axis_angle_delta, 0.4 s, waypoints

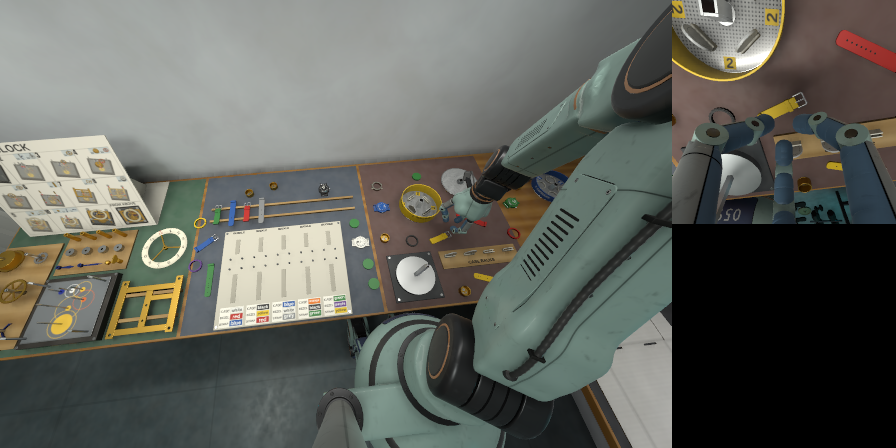R 319 -193 892, 1 1 -100, -65 -76 -1, 22, tips 0 -19 146, 16 9 146, -16 9 146. Base. Head -6 63. Camera 35 203 1510, 45 -5 -89, -11 -99 0

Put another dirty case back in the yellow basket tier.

position: -6.0 -4.6 -1.1; rotation: -0.01 0.01 -1.00 38.8; gripper: 2.1; thumb: 0.0 0.0 0.0; index: 0.0 0.0 0.0
base: 0.0 0.0 0.0
